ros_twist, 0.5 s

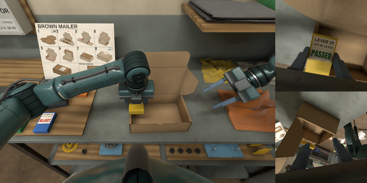R 428 -266 154, -3 74 -67, -76 -45 -47, 56. L 439 5 118, 25 1 -97, 2 -100 0, 55. Base. Head 0 46. Camera 110 0 514, 70 0 -72, 0 -100 0

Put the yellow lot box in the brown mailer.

right_twist: {linear: {x: 0.000, y: 0.000, z: 0.000}, angular: {x: 0.00, y: 0.00, z: 0.00}}
right_gripper: {position: 0.056}
left_twist: {linear: {x: 0.016, y: -0.243, z: -0.016}, angular: {x: 0.00, y: 0.00, z: 0.01}}
left_gripper: {position: 0.053}
cmd_vel: {linear: {x: 0.000, y: 0.000}, angular: {z: 0.000}}
head: {pan: 0.00, tilt: 0.00}
